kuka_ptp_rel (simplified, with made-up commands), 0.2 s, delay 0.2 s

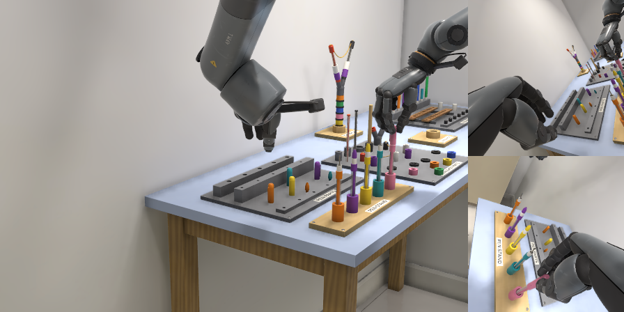R joints -17 74 -31 116 60 -21 -16, 381 -328 149, 3 -1 -100, 74 68 1, 4, tips 17 37 123, 24 56 125, 6 59 125, -13 41 62. L joints 49 63 -85 93 -160 -19 -129, 487 87 207, 17 -48 -86, -50 71 -50, 14, tips 17 -32 124, 25 -62 124, 6 -62 125, -14 -63 121. Torso joints 888. Camera -12 1062 491, 48 -83 -28, -87 -50 -1

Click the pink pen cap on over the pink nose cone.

R: PTP_REL {A1 0.85, A2 -0.41, A3 -1.05, A4 -1.23, A5 0.99, A6 0.52, A7 -1.23}
R: GRIP(0.0)
R: SET_thumb({thumb_x 1.0, thumb_y 6.4, thumb_z -4.6})
R: SET_index({index_x -0.1, index_y -3.8, index_z -2.0})
R: SET_middle({middle_x 0.0, middle_y -3.2, middle_z -2.2})
R: SET_ring({ring_x 0.0, ring_y 0.5, ring_z -1.1})
L: PTP_REL {A1 0.18, A2 -0.18, A3 -0.11, A4 -0.14, A5 -0.04, A6 0.09, A7 0.16}
L: GRIP(13.8)
